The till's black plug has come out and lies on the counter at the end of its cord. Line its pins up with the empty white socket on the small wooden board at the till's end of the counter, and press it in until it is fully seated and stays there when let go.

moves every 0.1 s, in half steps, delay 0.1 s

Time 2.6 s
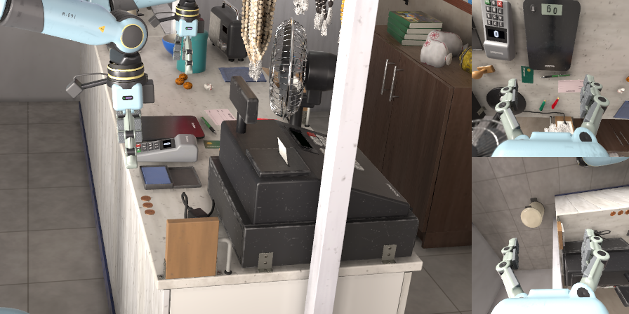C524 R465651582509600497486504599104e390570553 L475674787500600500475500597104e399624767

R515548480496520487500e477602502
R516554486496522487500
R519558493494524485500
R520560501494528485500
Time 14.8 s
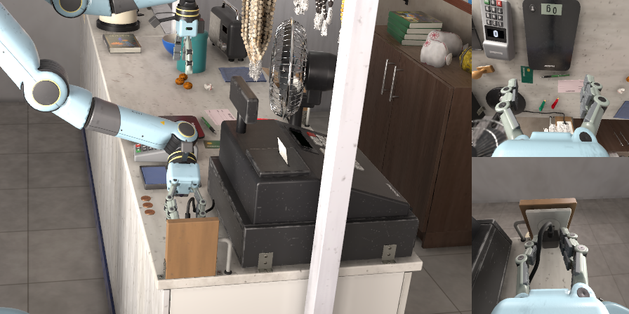C524 R490700608514544411402496483035e411643644 L475674787500600500475500597104e399624767

R498498488500502500500 L498498502
hold
hold
hold
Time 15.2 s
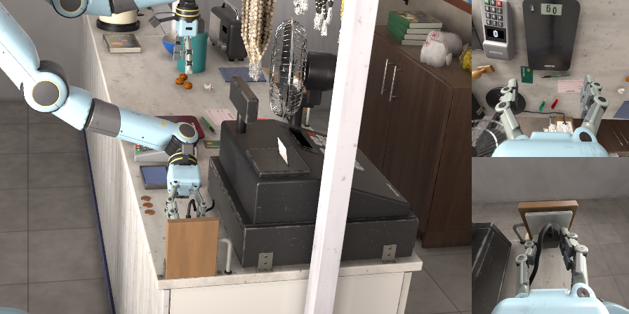C524 R491700607514545412402496482035e411643643 L475674787500600500475500597104e399624767

hold
R498498486
R500498478
R501498472
R503500468
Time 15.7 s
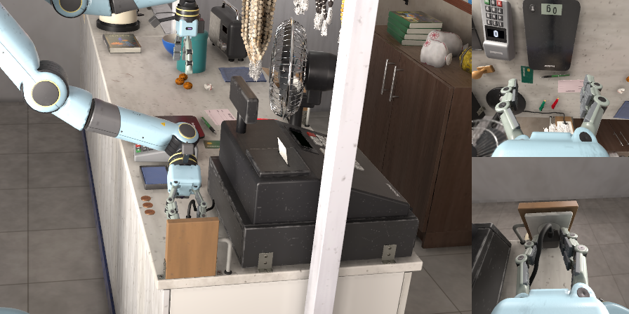C524 R491700606514545412402496482035e411643642 L475674787500600500475500597104e399624767

R503498470
R504498466 L498498498
R505500460
R505500456
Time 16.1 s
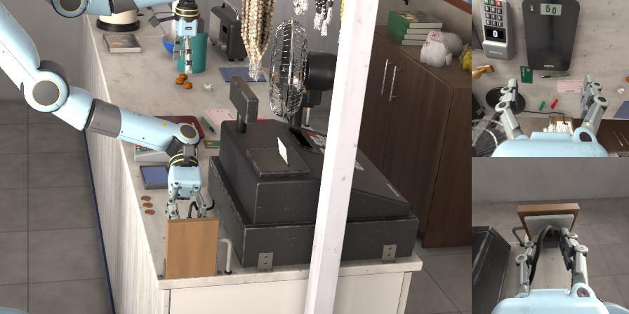C524 R491700605514546412402496483035e411642641 L475674788500600500475500597104e399624767

hold
hold
R504500464
hold
hold
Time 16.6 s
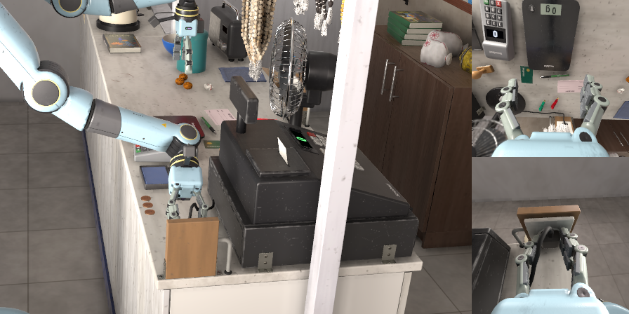C524 R492700603514546412402496483035e412642641 L475674788500600500475500597104e399624767

R500500474
R500500488
R497500495
R496500499
R494500499 L498500500
